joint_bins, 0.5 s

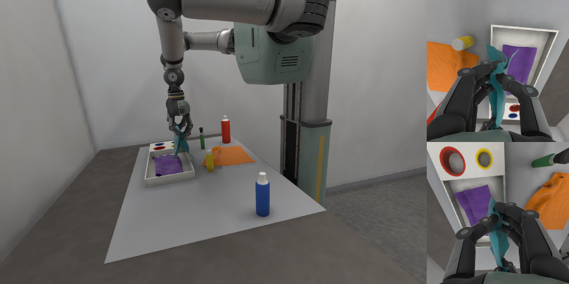R joints 108 51 -124 127 -68 -3 -18, 407 -256 171, 0 -1 -100, -100 0 0, 2, tips 0 -7 143, 23 4 144, 0 12 147, -23 5 145. L joints 100 -3 -111 100 -67 7 13, 406 -77 169, 0 1 -100, 100 0 0, 0, tips 0 5 143, 23 -2 144, 0 -12 147, -23 -3 144. Torso joints 762. Base. Camera 458 780 394, -20 -93 -30, -97 23 -8

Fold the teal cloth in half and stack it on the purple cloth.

98 125 126 115 144 104 115 0 128 128 128 128 128 128 128 128 128 128 128 128 108 123 113 118 139 111 123 0 128 128 128 128 128 128 128 128 128 128 128 128 128 128 128 128
